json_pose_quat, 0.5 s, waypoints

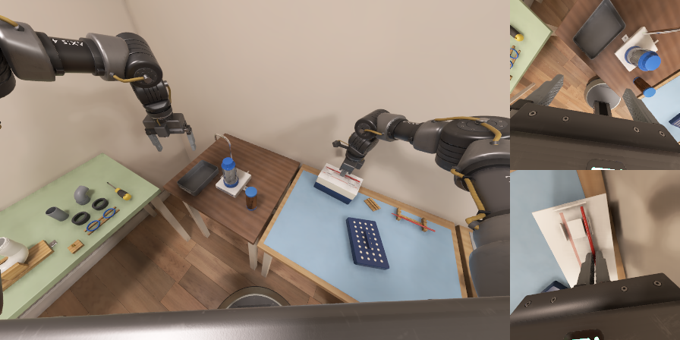R 622 -432 109, 10 -8 -99, 77 -62 13, 5. L 600 261 310, 0 0 -100, 0 -100 0, 110. Base. Camera 128 -3 714, 66 -2 -75, -4 -100 0
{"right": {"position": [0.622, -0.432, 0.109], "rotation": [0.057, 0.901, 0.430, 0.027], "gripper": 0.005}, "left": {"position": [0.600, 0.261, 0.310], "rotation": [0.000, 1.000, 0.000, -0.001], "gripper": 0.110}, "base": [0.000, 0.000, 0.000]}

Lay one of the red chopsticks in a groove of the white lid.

{"right": {"position": [0.623, -0.432, 0.104], "rotation": [0.055, 0.901, 0.430, 0.023], "gripper": 0.000}, "left": {"position": [0.600, 0.261, 0.309]}}
